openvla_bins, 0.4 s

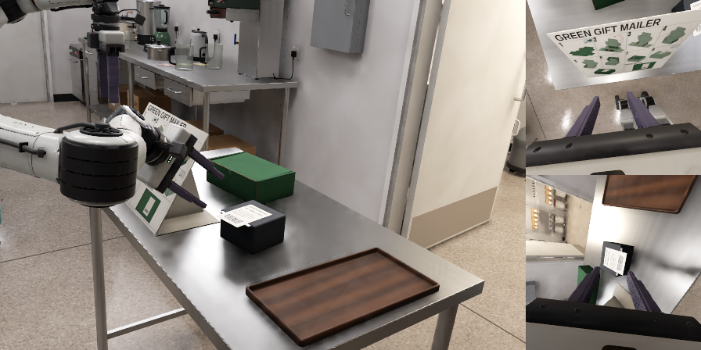R -118 30 1066, 50 45 74, -50 85 -17, 62. L -401 -207 1276, -7 94 34, 56 32 -76, 62. Base. Camera 573, 7 -94 -34

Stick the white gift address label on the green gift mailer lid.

128 166 146 128 130 129 51 128 128 128 128 128 128 43 128 128 128
